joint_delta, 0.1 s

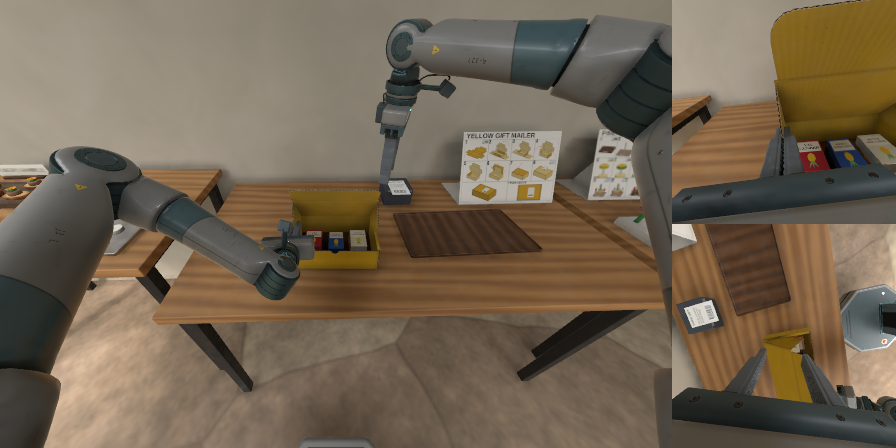R joints 118 24 -104 80 -68 90 -17, 678 -133 298, 7 1 -100, -94 34 -7, 64. L joints 98 25 -128 129 6 -96 127, 668 121 123, 96 2 -28, 3 -100 3, 2. Torso joints 608. Base. Head 0 39. Camera 141 -1 564, 77 0 -64, 0 -100 0

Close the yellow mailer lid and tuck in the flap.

R471403523396510530392506 L501502501500504505499501 B500500500 E500500
